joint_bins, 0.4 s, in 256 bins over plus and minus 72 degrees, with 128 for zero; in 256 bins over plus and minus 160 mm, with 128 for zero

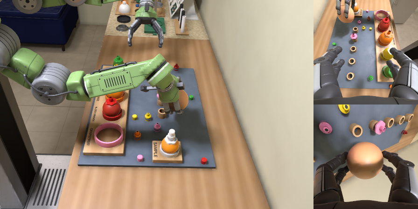R joints 2 15 23 71 64 -107 -48, 646 -93 986, 34 49 -80, 0 85 52, 76, tips 18 -47 147, 18 45 147, -18 43 147, -18 -46 147. L joints 20 -1 83 16 100 -141 45, 532 179 1062, 0 -72 -70, -100 0 0, 114, tips 18 65 146, 18 -65 147, -18 -64 147, -18 64 147. Torso joints 806. Base. Camera 519 -843 1604, 6 76 -65, 100 -3 6

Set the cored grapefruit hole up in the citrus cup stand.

136 112 131 137 164 133 128 125 128 128 128 128 128 128 128 128 128 128 128 128 127 131 116 119 152 137 117 231 128 128 128 128 128 128 128 128 128 128 128 128 128 128 128 128
